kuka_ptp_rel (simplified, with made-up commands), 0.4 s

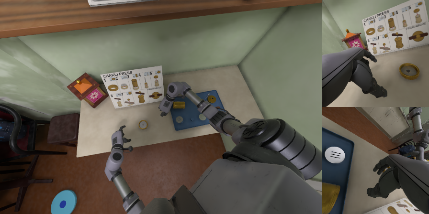R joints 5 24 77 -126 89 50, 400 -265 95, 28 -2 -96, -44 89 -14, 54, tips 15 16 125, 24 85 126, 5 85 125, -11 40 64, -27 38 58. L joints -7 -2 86 -140 39 148, 450 54 100, 12 -36 -92, -95 22 -21, 58, tips 15 4 124, 25 -96 125, 5 -43 75, -11 -40 66, -27 -37 60. Torso joints 626. Base. Camera 201 -38 913, 26 -25 -93, -68 -73 0

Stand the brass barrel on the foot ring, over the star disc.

R: PTP_REL {A1 5.52, A2 6.35, A3 -14.53, A4 1.57, A5 9.04, A6 -20.04}
R: GRIP(74.4)
R: SET_thumb({thumb_x 0.4, thumb_y 1.1, thumb_z -1.0})
R: SET_index({index_x 0.4, index_y -1.7, index_z -0.9})
R: SET_middle({middle_x 0.0, middle_y -0.4, middle_z -0.5})
R: SET_ring({ring_x 0.0, ring_y 1.0, ring_z 0.1})
R: SET_little({little_x 0.0, little_y 1.1, little_z -0.4})
L: PTP_REL {A1 7.54, A2 -2.73, A3 -18.05, A4 9.86, A5 1.65, A6 -1.22}
